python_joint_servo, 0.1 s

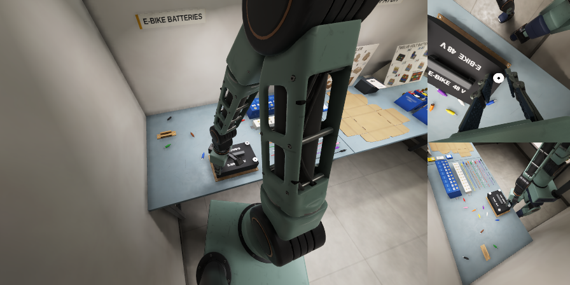R joints -25 24 5 143 -10 13 147, 282 142 105, 0 0 -100, -95 31 0, 33. Torso joints 448. Base. Camera -9 142 752, 56 6 -83, 10 -99 0
arm.servo_j([-0.439, 0.417, 0.083, 2.498, -0.170, 0.230, 2.572])
arm.gripper.move(0.033)
torso.move(0.448)
base.move(0.000, 0.000, 0.000)

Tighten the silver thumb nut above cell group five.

arm.servo_j([-0.349, 0.422, 0.178, 2.497, -0.331, 0.238, 2.253])
